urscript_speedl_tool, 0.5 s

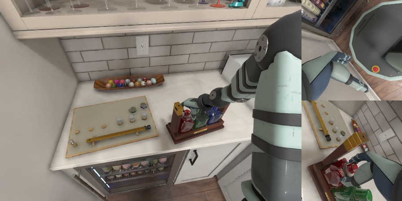R 172 501 403, 1 100 -2, -61 2 79, 48, tips 13 9 104, 20 70 106, 5 70 105, -9 34 55. L -176 1082 -157, 16 79 -59, 21 -61 -77, 81, tips 13 10 103, 18 -89 104, 3 -89 105, -11 -90 102. Base. Head -15 45. Camera 1563, 0 71 71, 100 0 0

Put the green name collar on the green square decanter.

speedl(in_tool([0.002, 0.033, -0.090, 0.00, 0.00, 0.00]), a=5) # right
rq_move(87) # right
set_thumb([0.000, -0.002, 0.000]) # right
set_index([0.000, 0.002, 0.000]) # right
set_middle([0.000, 0.000, 0.000]) # right
set_ring([0.000, 0.000, 0.000]) # right
speedl(in_tool([0.000, 0.000, 0.000, 0.00, 0.00, 0.00]), a=5) # left
rq_move(0) # left
set_thumb([0.000, 0.000, 0.000]) # left
set_index([0.000, 0.000, 0.000]) # left
set_middle([0.000, 0.000, 0.000]) # left
set_ring([0.000, 0.000, 0.000]) # left
set_base([0.000, 0.000, 0.000])
set_head([0.00, 0.00])
